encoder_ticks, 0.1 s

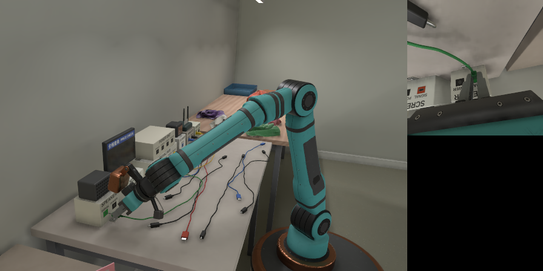R joints -67 15 100 -50 44 80, 488 710 51, 67 22 -71, -32 95 0, 10. Camera -219 1264 602, 54 -78 -31, -81 -58 4
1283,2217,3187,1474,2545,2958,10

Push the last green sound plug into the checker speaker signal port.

1285,2218,3186,1474,2544,2956,0
